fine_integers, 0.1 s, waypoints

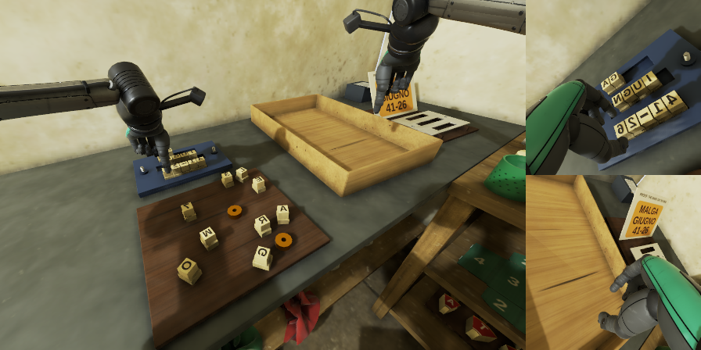R 792 -257 162, -1 -2 -100, 92 -40 0, 20, tips 16 22 124, 15 71 126, 7 43 74, -10 41 66, -22 39 60. L 679 274 54, -2 2 -100, -82 -58 0, 20, tips 15 -22 124, 15 -71 125, 6 -44 74, -10 -41 65, -22 -39 59. Base. Head 3 14. Camera 262 5 326, 81 5 -59, 5 -100 -2
79239,-25696,16188,26215,17166,-313,2004,1550,2223,12417,1472,7137,12579,656,4318,7408,-957,4072,6619,-2153,3898,5955,67895,27391,5373,-27787,14406,431,2006,1525,-2246,12426,1489,-7124,12510,646,-4379,7397,-1002,-4120,6534,-2174,-3919,5897,0,0,0,497,2484

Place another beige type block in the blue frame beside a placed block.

79224,-25708,16199,26216,17165,-310,2047,1566,2157,12420,1464,7107,12573,651,4331,7433,-957,4072,6629,-2136,3901,5963,65678,24909,7639,-27802,14393,444,2060,1544,-2254,12428,1468,-7142,12485,641,-4403,7428,-1004,-4022,6556,-2150,-3925,5908,7,24,11,385,2484
